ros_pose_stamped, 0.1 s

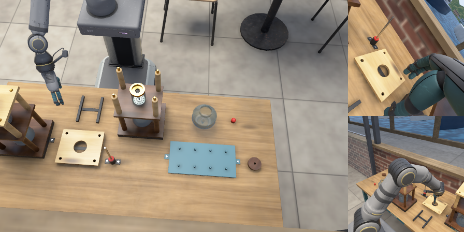R 550 -84 232, 1 0 -100, 96 28 1, 66, tips 12 0 105, 18 79 106, 3 79 106. Base. Camera 1098 383 1206, -45 0 -90, -6 100 3
pose: {position: {x: 0.5499, y: -0.0840, z: 0.2321}, orientation: {x: 0.599, y: 0.801, z: 0.002, w: 0.003}}
gripper: {position: 0.0661}
thumb: {thumb_x: 0.0124, thumb_y: 0.0001, thumb_z: 0.1049}
index: {index_x: 0.0177, index_y: 0.0789, index_z: 0.1059}
middle: {middle_x: 0.0032, middle_y: 0.0787, middle_z: 0.1055}
base: {forward: 0.0000, left: 0.0000, turn_left: 0.000}

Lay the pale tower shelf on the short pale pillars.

pose: {position: {x: 0.5821, y: -0.0631, z: 0.1708}, orientation: {x: 0.637, y: 0.771, z: 0.002, w: 0.003}}
thumb: {thumb_x: 0.0125, thumb_y: 0.0002, thumb_z: 0.1049}
middle: {middle_x: 0.0032, middle_y: 0.0789, middle_z: 0.1055}
base: {forward: 0.0000, left: 0.0002, turn_left: 0.000}
